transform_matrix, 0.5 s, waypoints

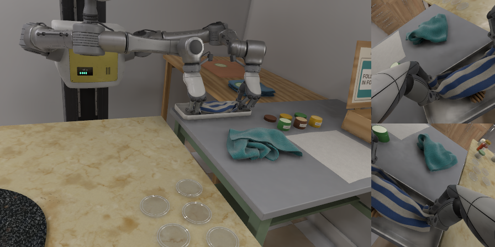R 590 269 832, -37 12 -92, 92 -9 -38, 0, tips 16 37 135, 24 53 135, 7 55 136, -11 51 131. L 610 481 832, -38 -5 -92, -92 9 37, 0, tips 17 -40 135, 27 -54 136, 6 -53 135, -11 -51 131. Base. Camera 1417 -284 1245, -76 48 -44, 48 87 13
right matrix: 0.126 0.920 -0.370 0.590 0.989 -0.087 0.121 0.269 0.079 -0.381 -0.921 0.832; gripper: 0.000; thumb: 0.016 0.037 0.135; index: 0.024 0.053 0.135; middle: 0.007 0.055 0.136; ring: -0.011 0.051 0.131
left matrix: -0.069 -0.923 -0.378 0.610 -0.994 0.094 -0.048 0.481 0.080 0.373 -0.925 0.832; gripper: 0.000; thumb: 0.017 -0.040 0.135; index: 0.027 -0.054 0.136; middle: 0.006 -0.053 0.135; ring: -0.011 -0.051 0.131
base: 0.000 0.000 0.000

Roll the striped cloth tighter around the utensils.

right matrix: 0.119 0.950 -0.289 0.585 0.989 -0.089 0.116 0.269 0.084 -0.299 -0.950 0.837; thumb: 0.018 0.059 0.128; index: 0.022 0.040 0.130; middle: 0.006 0.050 0.132
left matrix: -0.076 -0.949 -0.306 0.605 -0.993 0.098 -0.059 0.481 0.086 0.300 -0.950 0.837; thumb: 0.019 -0.061 0.127; index: 0.022 -0.041 0.131; middle: 0.006 -0.050 0.133
